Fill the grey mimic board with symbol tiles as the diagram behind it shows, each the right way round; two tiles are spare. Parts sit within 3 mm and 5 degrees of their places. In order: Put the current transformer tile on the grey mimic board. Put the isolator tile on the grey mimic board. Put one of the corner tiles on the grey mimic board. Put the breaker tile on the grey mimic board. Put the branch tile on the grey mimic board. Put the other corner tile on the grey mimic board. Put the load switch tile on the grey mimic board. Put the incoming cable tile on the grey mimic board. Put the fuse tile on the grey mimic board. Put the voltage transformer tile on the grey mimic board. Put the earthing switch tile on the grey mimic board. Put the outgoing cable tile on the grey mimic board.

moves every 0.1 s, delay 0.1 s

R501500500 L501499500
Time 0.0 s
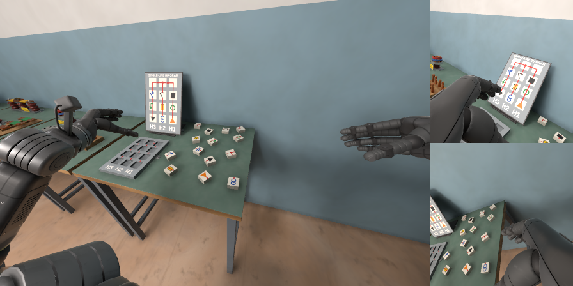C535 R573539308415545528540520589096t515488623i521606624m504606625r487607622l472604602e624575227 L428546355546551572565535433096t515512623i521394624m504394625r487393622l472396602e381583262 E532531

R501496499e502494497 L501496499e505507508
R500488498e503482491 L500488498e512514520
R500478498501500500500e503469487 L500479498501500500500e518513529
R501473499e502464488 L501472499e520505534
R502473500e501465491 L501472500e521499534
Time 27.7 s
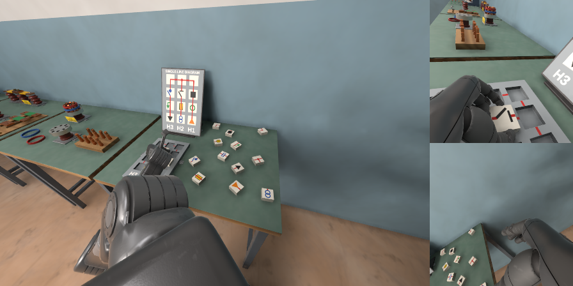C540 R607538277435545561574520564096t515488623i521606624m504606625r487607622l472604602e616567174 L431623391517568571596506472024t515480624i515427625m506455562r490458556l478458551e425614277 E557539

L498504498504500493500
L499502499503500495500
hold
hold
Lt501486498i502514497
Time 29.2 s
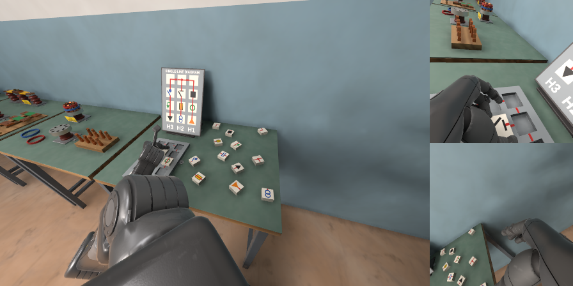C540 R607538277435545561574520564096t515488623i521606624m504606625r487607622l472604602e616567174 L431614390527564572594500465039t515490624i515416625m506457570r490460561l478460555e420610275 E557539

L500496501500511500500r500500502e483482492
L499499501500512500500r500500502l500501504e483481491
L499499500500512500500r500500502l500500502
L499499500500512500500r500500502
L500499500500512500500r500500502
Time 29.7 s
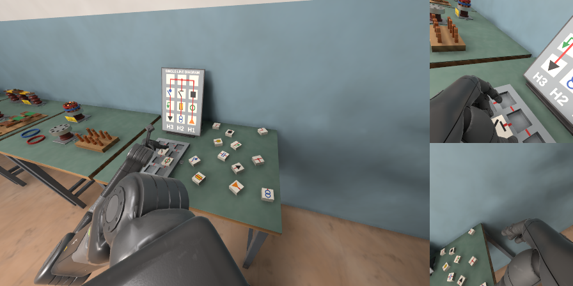C540 R607538277435545561574520564096t515488623i521606624m504606625r487607622l472604602e616567174 L431613390541564565585500447039t515491624i515416625m506456574r490460564l478461560e412601271 E557539

L500499501500512500500e489485495
L500499501500512500500e493490497
L500499501500512500500e495493498
L501499501500512501500e496493499
L502499502500512501500e496494501
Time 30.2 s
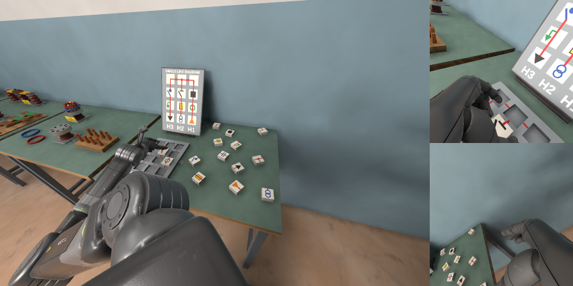C540 R607538277435545561574520564096t515488623i521606624m504606625r487607622l472604602e616567174 L431613390553564555572500430039t515491624i515416625m506456574r490460566l479461560e408596270 E557539

L505499503500512500500e498497504
L516500506500512500500e503506510
L528498509500512500500e505509517
L541499513500512500500
L550499516500512500500
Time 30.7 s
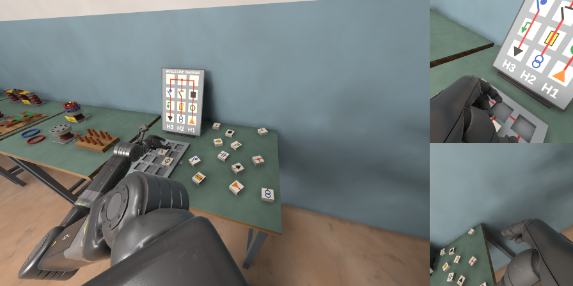C540 R607538277435545561574520564096t515488623i521606624m504606625r487607622l472604602e616567174 L441613394564564543556500417039t515491624i515416625m506456574r490460566l479461560e409598276 E557539

L555499518500512500500
L556499518500512500500
L556499517500512500500
L557499517500511501500e508499540
L557499518499510501500
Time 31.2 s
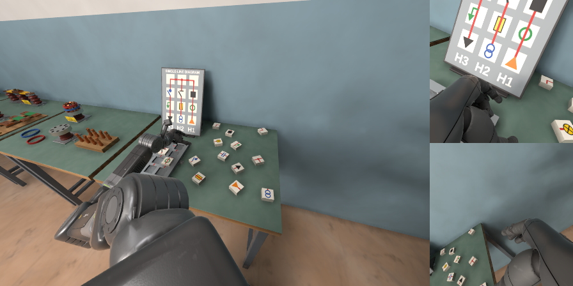C540 R607538277435545561574520564096t515488623i521606624m504606625r487607622l472604602e616567174 L469613402571564529537500407039t515491624i515416625m506456574r490460566l479461560e413599294 E557539

L557499518500508500500
L557499517500505500500
L557499516
L556498516
L556498516500500500500e531505536
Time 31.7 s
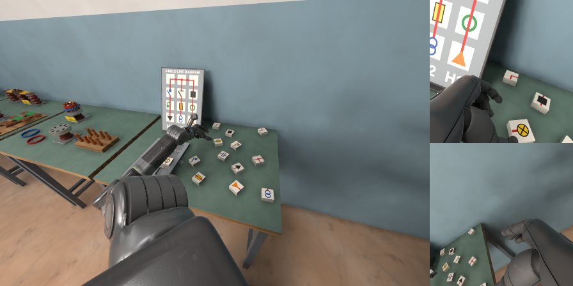C540 R607538277435545561574520564096t515488623i521606624m504606625r487607622l472604602e616567174 L497614410573565523530500405039t515491624i515416625m506456574r490460566l479461560e424602314 E557539

L557498516e533502536
L557498516e536501534
L556499516e540502532
L555499515e543503528
L556499515e547503526
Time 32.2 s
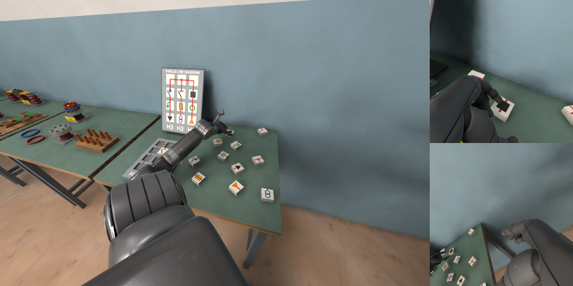C540 R607538277435545561574520564096t515488623i521606624m504606625r487607622l472604602e616567174 L525614419573565522530500404039t515491624i515416625m506456574r490460566l479461560e443603330 E557539

L556499515
L557501516
L555504515
L551507513
L545509511
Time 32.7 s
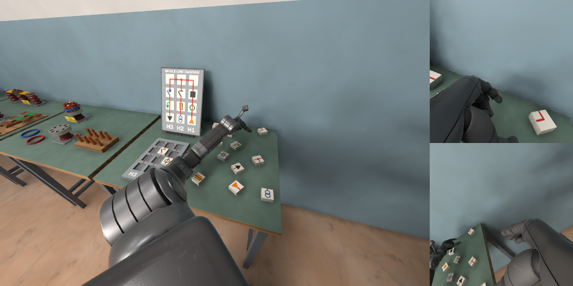C540 R607538277435545561574520564096t515488623i521606624m504606625r487607622l472604602e616567174 L552615427573565522530500405039t515491624i515416625m506456574r490460566l479461560e469604339 E557539

L533509507
L520507504
L508504501
hold
L500499498
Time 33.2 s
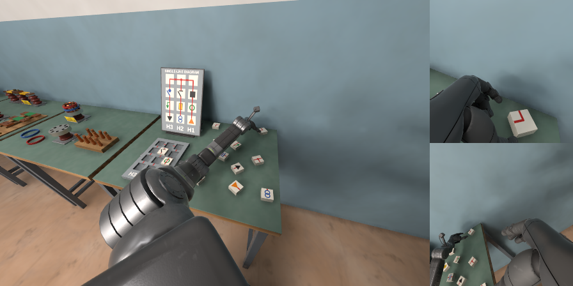C540 R606538276435545561574520564096t515488623i521606624m504606625r487607622l472604602e616567174 L562618430573565523530500405039t515491624i515416625m506456574r490460566l479461560e479603339 E557539

hold
hold
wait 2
L499499498
hold
L499498498
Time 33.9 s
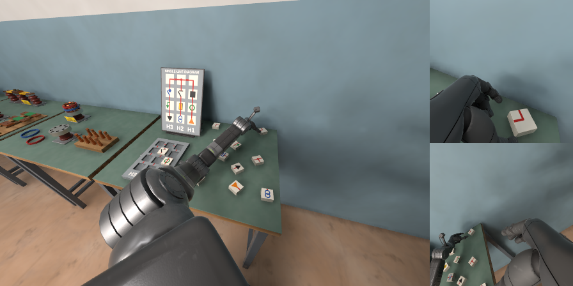C540 R607538277435545561574520564096t515488623i521606624m504606625r487607622l472604602e616567174 L562619429573565522530500405039t515491624i515416625m506456574r490460566l479461560e479604339 E557539

hold
L499498499
hold
L503499500
L509501502
L517504505
L523508507
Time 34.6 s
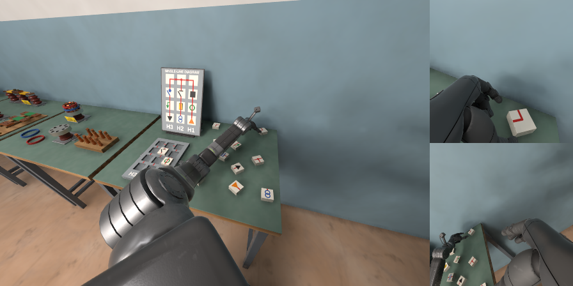C540 R607538277435545561574520564096t515488623i521606624m504606625r487607622l472604602e616567174 L564619430573565522530500405039t515491624i515416625m506456574r490460566l479461560e483603339 E557539

L523509506
L519510505
L512509503
L506506501
L502503500
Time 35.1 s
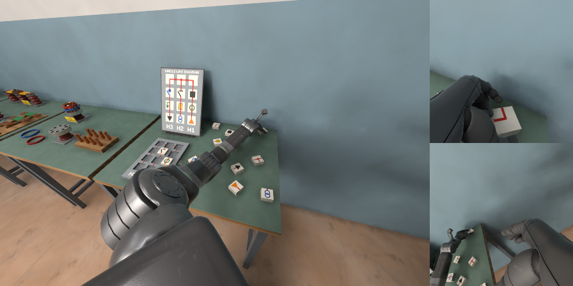C540 R606538276435545561574520564096t515488623i521606624m504606625r487607622l472604602e615567173 L573624433573565522530500404039t515491624i515416625m506456574r490460566l479461560e493600339 E557539

hold
hold
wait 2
L500498498501500499500t500497500i500502500
L500499498t500492500i500508500
Lt500488500i500512500
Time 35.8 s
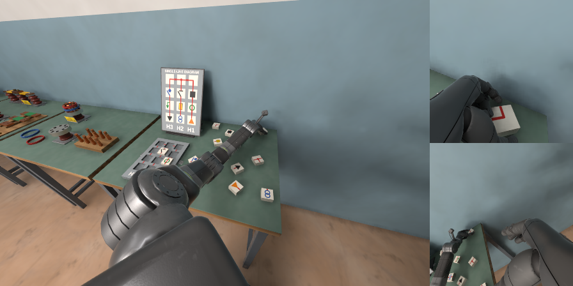C540 R606538276435545561574520564096t515488623i521606624m504606625r487607622l472604602e616567173 L574625433573564523530500405035t515488624i515418626m506456574r490460566l479461560e493601339 E557539

L499500499t500489500i500512500
L499499499t500491500i500506500
L499497499t500499500
L500491499t501493499i502511498m500500498r500499498l500500498e498496503
L499483499t501486497i502518496m500500497r500500497l501500497
